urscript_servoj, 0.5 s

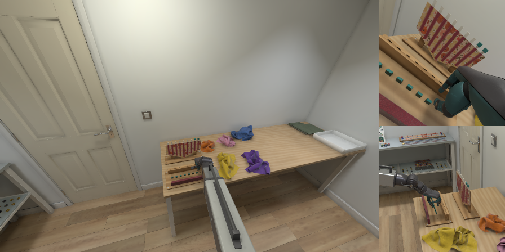R joints 10 77 76 11 -37 -16, 710 -77 877, 8 0 -100, 100 0 8, 3, tips 15 32 122, 16 64 122, 6 36 86, -8 31 79, -18 32 70. Torso joints 690. Base. Camera 41 150 1694, 83 -20 -51, -23 -97 0
servoj([0.1708, 1.3503, 0.076, 0.1875, -0.6447, -0.2847])
rq_move(246)
set_thumb([0.015, 0.032, 0.122])
set_index([0.016, 0.064, 0.122])
set_middle([0.006, 0.036, 0.086])
set_ring([-0.008, 0.031, 0.079])
set_little([-0.018, 0.032, 0.070])
set_torso([0.690])
set_base([0.000, 0.000, 0.0000])

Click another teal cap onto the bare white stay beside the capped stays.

servoj([0.1718, 1.2750, 0.086, 0.2101, -0.5712, -0.3124])
rq_move(254)
set_thumb([0.016, 0.038, 0.121])
set_index([0.017, 0.059, 0.121])
set_ring([-0.008, 0.031, 0.078])
set_little([-0.017, 0.032, 0.070])
set_base([0.000, 0.000, -0.0002])
